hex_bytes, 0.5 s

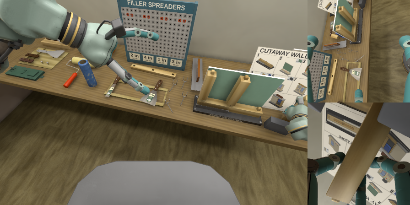R 701 574 430, 63 32 71, -75 0 66, 39, tips 0 -35 147, 18 15 144, -17 16 144. L -39 250 322, 71 67 22, 20 10 -97, 142, tips 0 82 147, 71 -41 147, -71 -41 147. Base. Head 0 52. Camera 690, 0 79 62, 100 0 0

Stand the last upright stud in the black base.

59D9ED50065B7B9758D578008008008147FD8057EA7FB7FA800800800800800800000800800800800800800800800800800800800800800
